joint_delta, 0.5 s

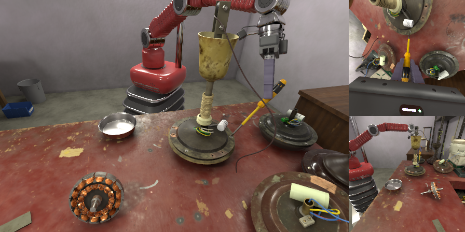R joints -64 52 41 -13 63 -20, 439 746 226, 35 28 -89, -94 9 -34, 23. Camera 1030 728 479, -73 -39 -57, -50 87 4

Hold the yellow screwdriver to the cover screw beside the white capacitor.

R516431634576415291477
